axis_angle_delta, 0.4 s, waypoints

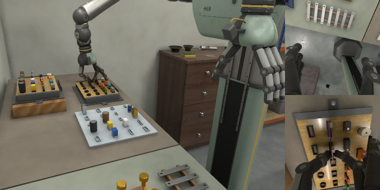R 442 -505 53, -11 2 -99, -98 15 11, 2, tips 0 -10 144, 23 84 143, 0 9 146, -23 78 145. L 399 312 273, 0 1 -100, 0 -100 -1, 126, tips 0 76 145, 23 -74 147, 0 -74 147, -23 -74 147. Base. Camera 860 598 433, -52 -77 -37, -84 55 3

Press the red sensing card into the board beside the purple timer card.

right position: 0.0 0.4 2.2; gripper: 2.9; thumb: 0.0 -1.5 0.0; index: 0.0 1.5 -1.1; middle: 0.0 1.4 0.0; ring: 0.0 1.8 -1.0
base: 0.0 0.0 0.0
